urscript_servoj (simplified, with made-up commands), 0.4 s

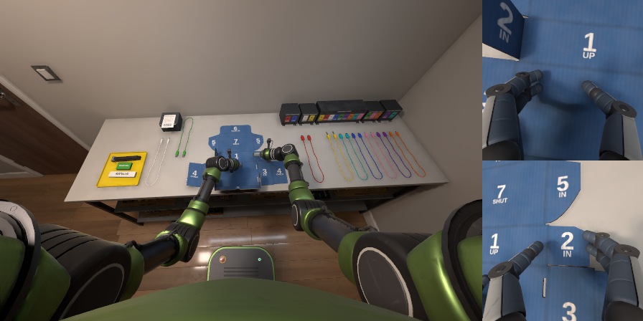R joints 2 21 57 60 -66 48, 686 -126 829, 56 19 -81, 14 -98 -13, 62, tips 0 -39 145, 12 37 146, -12 43 147. L joints -14 9 77 34 -54 85, 609 63 822, 48 9 -87, 8 -99 -6, 60, tips 0 39 146, 12 -38 147, -12 -38 146. Torso joints 704. Base. Head 0 58. Camera 95 0 1696, 53 0 -85, 0 -100 0
right: servoj([0.0342, 0.3627, 0.9909, 1.0460, -1.1437, 0.8364])
right: rq_move(129)
right: set_thumb([0.000, -0.039, 0.145])
right: set_index([0.012, 0.037, 0.146])
right: set_middle([-0.012, 0.043, 0.147])
left: servoj([-0.2527, 0.1529, 1.3509, 0.5847, -0.9424, 1.4900])
left: rq_move(134)
left: set_thumb([0.000, 0.039, 0.146])
left: set_index([0.012, -0.038, 0.147])
left: set_middle([-0.012, -0.038, 0.146])
set_torso([0.704])
set_base([0.000, 0.000, 0.0000])
set_head([0.0002, 1.0123])

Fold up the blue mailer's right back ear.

right: servoj([0.0174, 0.3409, 1.1092, 1.0152, -1.1847, 0.9402])
right: rq_move(158)
right: set_index([0.012, 0.039, 0.146])
right: set_middle([-0.012, 0.034, 0.146])
left: servoj([-0.2513, 0.1650, 1.2860, 0.6070, -0.9145, 1.4618])
left: rq_move(115)
left: set_thumb([0.000, 0.050, 0.146])
left: set_index([0.012, -0.037, 0.147])
left: set_middle([-0.012, -0.034, 0.148])
set_torso([0.703])
set_base([0.000, 0.000, 0.0001])
set_head([0.0026, 1.0113])
